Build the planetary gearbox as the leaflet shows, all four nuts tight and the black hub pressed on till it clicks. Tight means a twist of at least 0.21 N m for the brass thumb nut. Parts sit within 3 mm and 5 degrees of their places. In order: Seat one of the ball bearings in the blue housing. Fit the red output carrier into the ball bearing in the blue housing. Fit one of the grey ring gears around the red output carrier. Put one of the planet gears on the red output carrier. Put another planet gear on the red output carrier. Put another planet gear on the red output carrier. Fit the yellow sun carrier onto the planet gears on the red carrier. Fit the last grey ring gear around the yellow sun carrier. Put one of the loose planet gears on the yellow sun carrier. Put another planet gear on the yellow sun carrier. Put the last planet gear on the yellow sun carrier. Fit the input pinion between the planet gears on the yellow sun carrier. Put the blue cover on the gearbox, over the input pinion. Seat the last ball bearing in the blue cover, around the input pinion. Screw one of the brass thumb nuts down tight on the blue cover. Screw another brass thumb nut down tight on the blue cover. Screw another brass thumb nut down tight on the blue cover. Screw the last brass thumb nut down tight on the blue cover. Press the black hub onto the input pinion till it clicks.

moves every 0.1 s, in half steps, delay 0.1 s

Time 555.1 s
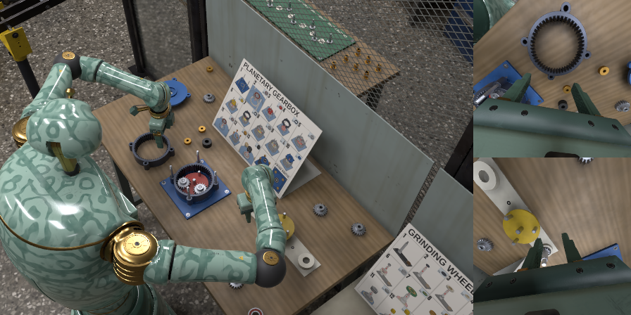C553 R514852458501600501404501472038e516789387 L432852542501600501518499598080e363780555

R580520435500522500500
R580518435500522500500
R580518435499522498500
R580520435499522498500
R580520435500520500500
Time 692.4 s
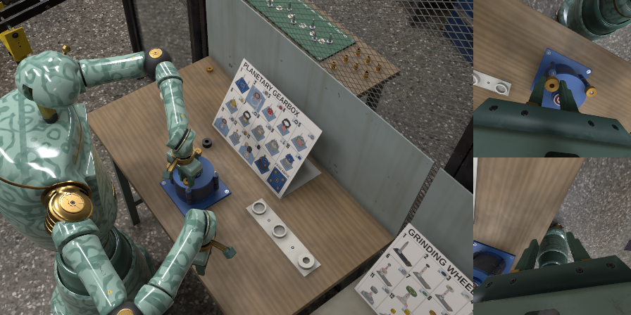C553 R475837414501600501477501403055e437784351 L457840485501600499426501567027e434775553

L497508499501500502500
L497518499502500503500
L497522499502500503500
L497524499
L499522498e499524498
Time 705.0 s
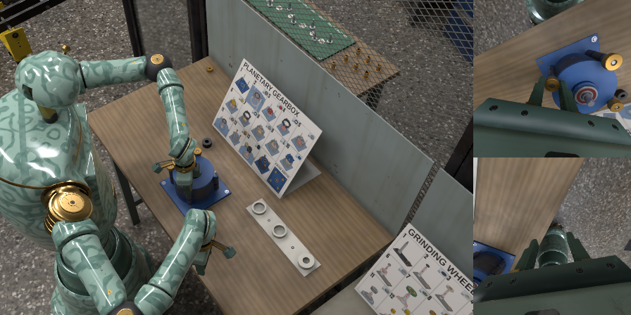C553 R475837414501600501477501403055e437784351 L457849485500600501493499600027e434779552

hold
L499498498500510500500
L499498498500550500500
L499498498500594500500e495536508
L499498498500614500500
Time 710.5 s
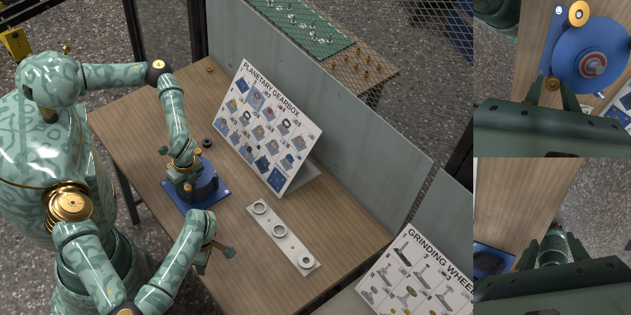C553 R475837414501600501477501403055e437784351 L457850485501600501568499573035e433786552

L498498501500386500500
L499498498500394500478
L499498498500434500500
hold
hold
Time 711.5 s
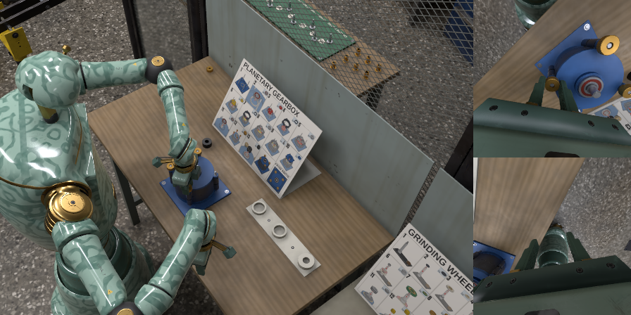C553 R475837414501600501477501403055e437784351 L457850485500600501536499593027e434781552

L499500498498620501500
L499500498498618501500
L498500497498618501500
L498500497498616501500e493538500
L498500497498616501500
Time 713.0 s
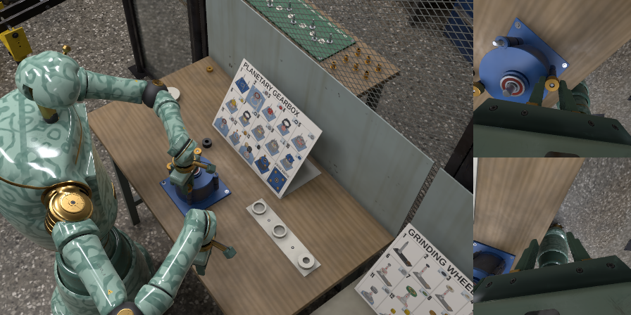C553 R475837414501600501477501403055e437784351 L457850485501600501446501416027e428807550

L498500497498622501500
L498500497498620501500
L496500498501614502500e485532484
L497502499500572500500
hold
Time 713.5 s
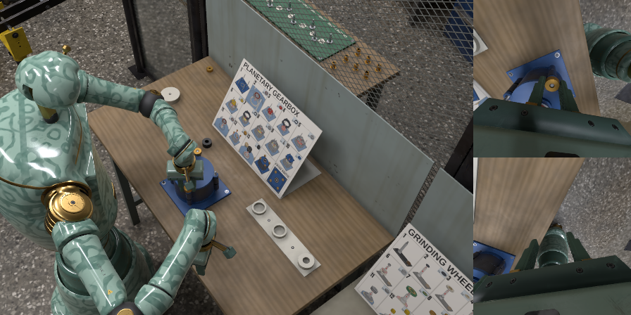C553 R475837414501600501477501403055e437784351 L457850485501600501400501504027e425815546

L497502499501508502500
hold
hold
L497500499500504500515
L497500499500504500509
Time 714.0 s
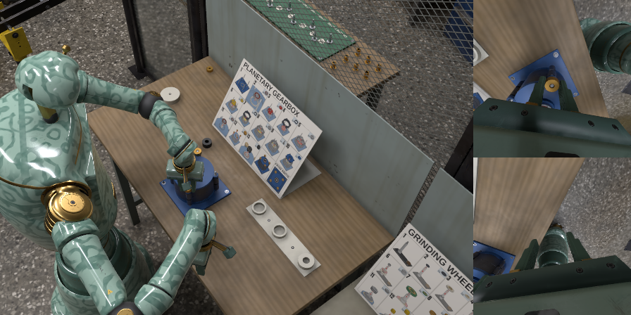C553 R475837414501600501477501403055e437784351 L457850485501600501400501509029e424816546

hold
L498490501
L499478503
L499468503500498500500
L499464506500494500485
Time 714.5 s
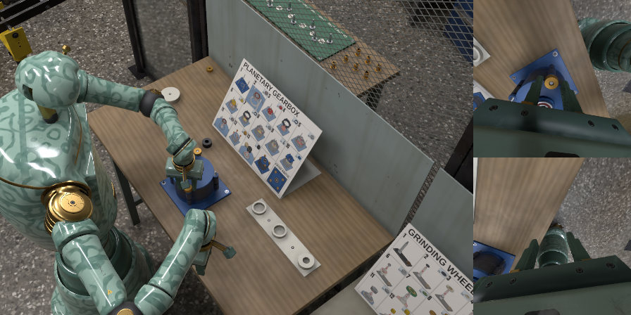C553 R475837414501600501477501403055e437784351 L457847485501600501401501510036e425814546

L495470518500482500500
L492478531500470500500
L488482541498462501500
L487484546498456501500
L485488562500442500500
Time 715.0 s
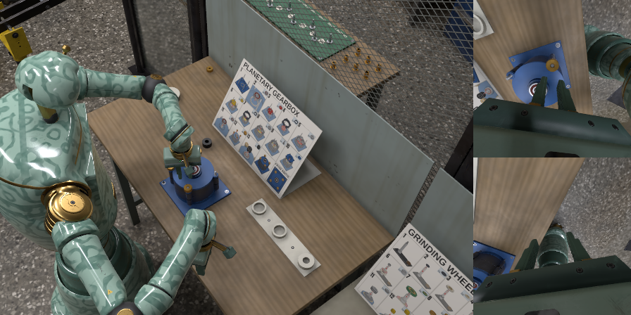C553 R475837414501600501477501403055e437784351 L455840492501600500401501485021e427806555

L479494575501428502500e475476575
L475498584501420502500e465478579
L477502586500418500500e458478579
L478504581500422500500e454480572
L479504575501428502500e454482562
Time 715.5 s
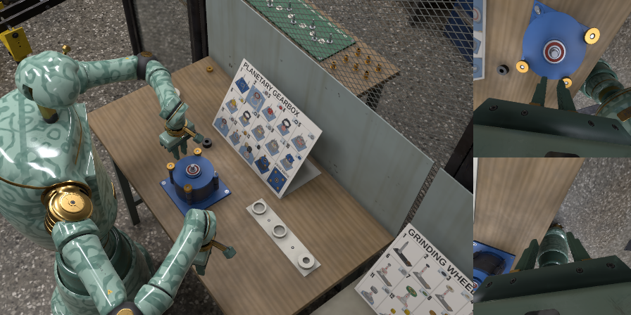C553 R475837414501600501477501403055e437784351 L449839514501600500435500424021e419799576

L482504561501440502500
L487504546501454502500
L490502533502468499500
L493502519500482500500
L498500508501492502500
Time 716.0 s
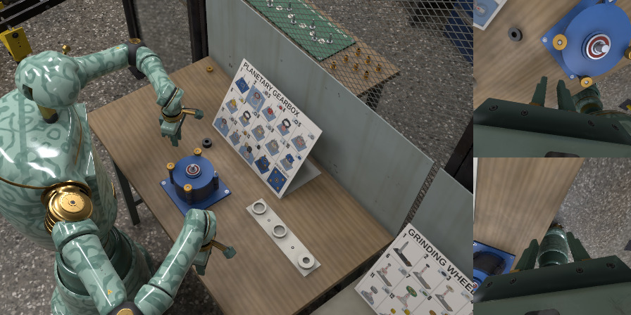C553 R475837414501600501477501403055e436784351 L445840527501600500476500403021e409796588

hold
L500500500
hold
hold
hold
B500502495
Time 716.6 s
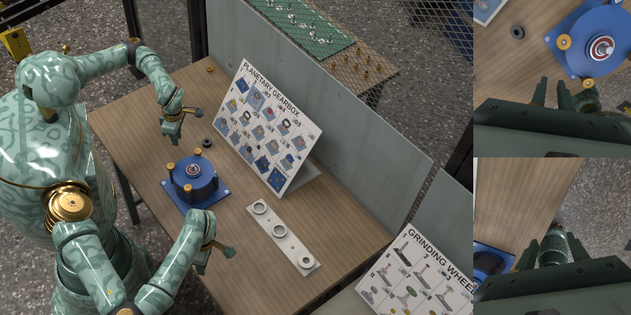C553 R475837414501600501477501403055e437784351 L446840528500600501478501402021e408795589

B498508483
B496515468
B496522453
B495527442
B494529437
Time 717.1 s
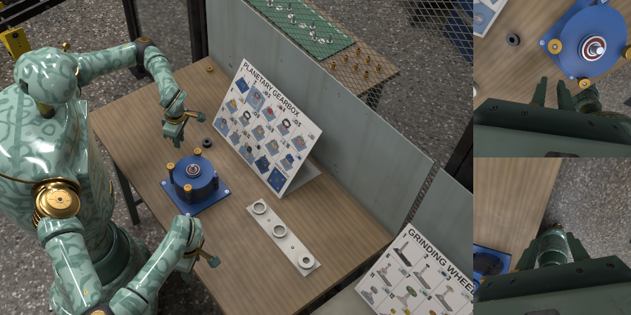C553 R464837408501600501466501406055e422784350 L448840525500600501467501406021e416795590

B494529437
B495527443
B496522452
B497516466
B498508483
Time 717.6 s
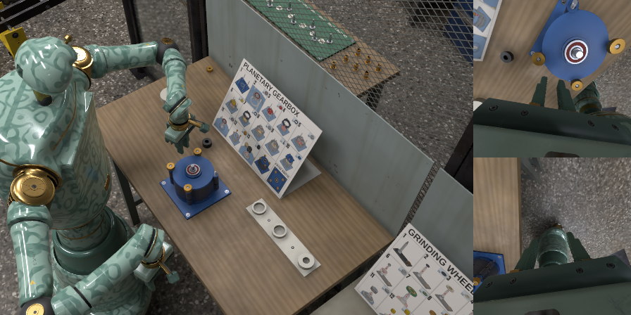C553 R442837401502600500447501416055e388784354 L452840518500600500447501415021e435795588

hold
hold
hold
hold
hold
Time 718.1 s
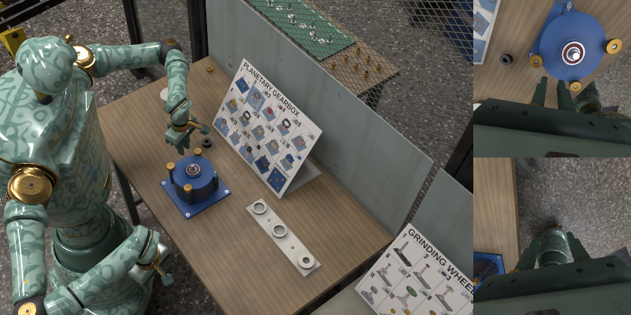C553 R441837401502600500445501416055e383784355 L452840518500600500446501416021e438795588

hold
L500500512500490500500
L502500525500476500523
L504502547500456500500
L505504568500438500500
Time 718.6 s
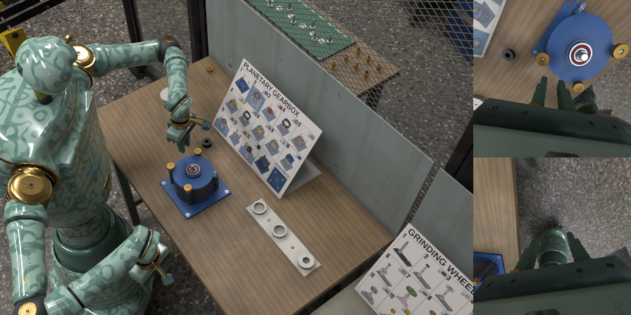C553 R441837401502600500445501416055e384784355 L453841521500600500458500409035e437795590

L506506584500424500500
L506506591502416499500
L507508593502412499500
L508508594502412499500
L507510593500414500500
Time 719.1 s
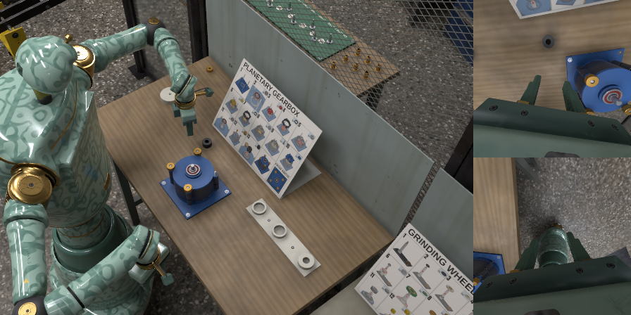C553 R441837401502600501445501416055e384784355 L455843546500600500533500406044e423790608

L507512593500414500500
L508512594502412499500
L508514594502412499500
L508516594500412500500
L507516593500412500500
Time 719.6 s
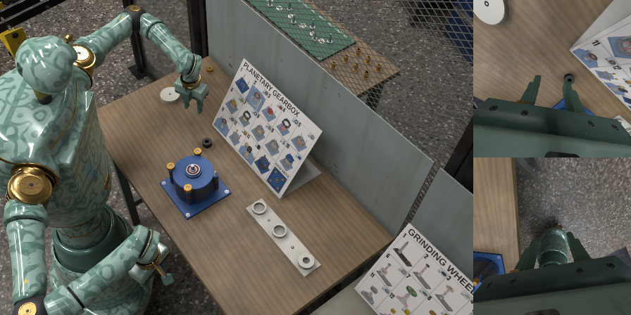C553 R441837401502600501445501416055e384784355 L457847572500600500593500463044e406785621

L508516594502412499500
L507516593502414499500
L507518593502412499500
L507520593502414499500
L507522593502414499500
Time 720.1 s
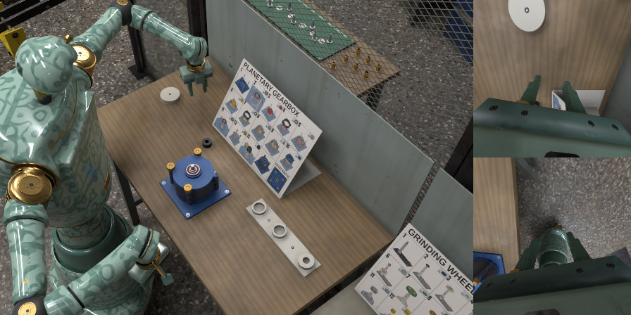C553 R441837401502600500445501416055e384784355 L460852598501600500589500546044e395782625

L508522594502412499500
L506522596500412500500
L507524593499414498500
L507526593502412499500
L509526592502414499500
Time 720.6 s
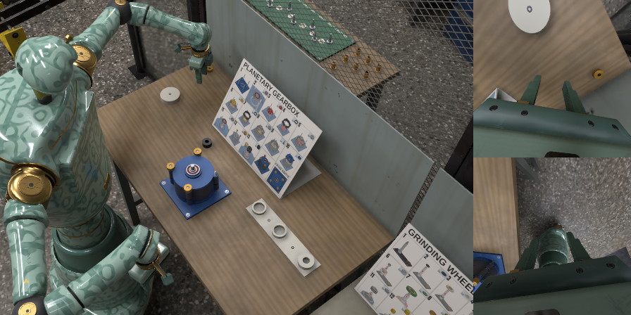C553 R441837401502600500445501416055e384784355 L462859624500600499523500597044e392782626

L509526589502418499500
L509526585502420499500
L506522569502434499500
L506516553502448499500
L504510536502464499500
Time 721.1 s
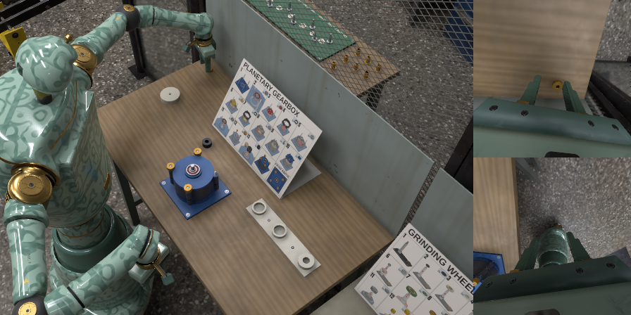C553 R441837401502600500445501416055e384784355 L464865647500600500453501588044e398787624

L503506519502480499500
L501504509
hold
L502500499500500500500
hold
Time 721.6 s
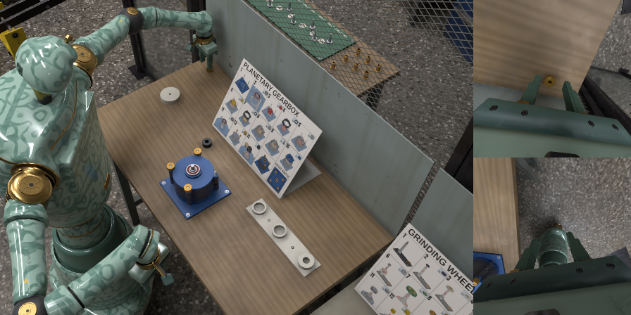C553 R441837401502600500445501416055e384784355 L465867651501600500441500581044e402789622

L499498498
hold
hold
L500500500
hold
L500500500
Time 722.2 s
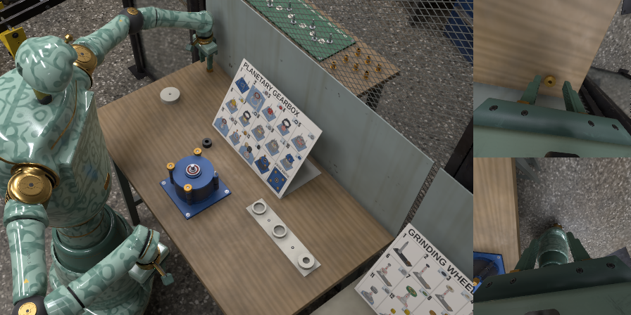C553 R441837401502600500445501416055e384784355 L465867651501600500441500581044e402789622

L504508502
L508518505e521506489
L512530507
L513536506
L507532503
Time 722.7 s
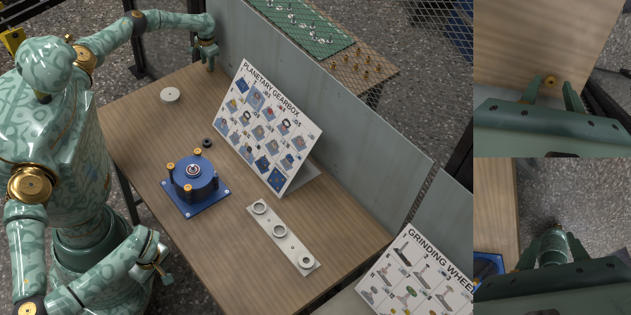C553 R441837401502600500445501416055e384783355 L466871652501600500441501581044e406791619

L501518502
L498510501
L498502501
hold
L500498500500500500470
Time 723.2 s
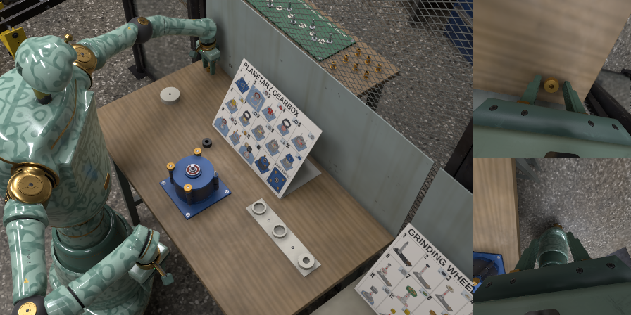C553 R441837401502600500445501416055e384783355 L467876652501600500441501581044e409795617

hold
hold
hold
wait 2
L500488500
L499478498
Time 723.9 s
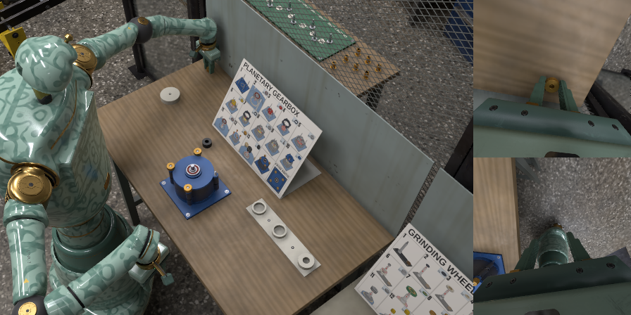C553 R441837401502600500445501416055e384783355 L467876652501600500441501581026e410795617

L499474487
L502472473500498500500
L502474466
L503476456500498500500
L504476436500496500500
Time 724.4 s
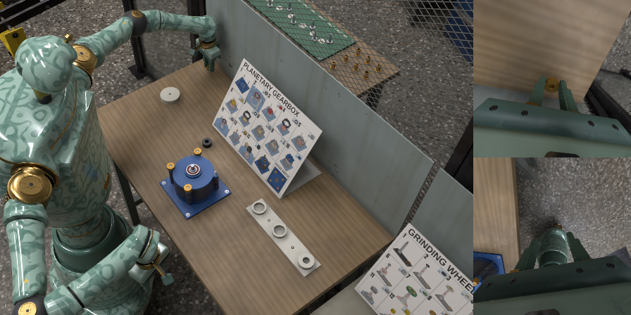C553 R441837401502600500445501416055e384783355 L468869647501600500440500580026e404790620

L505472419498494501500
L507468408498494501500
L508466400498494501500
L508466400498494501500
L508466400498494501500
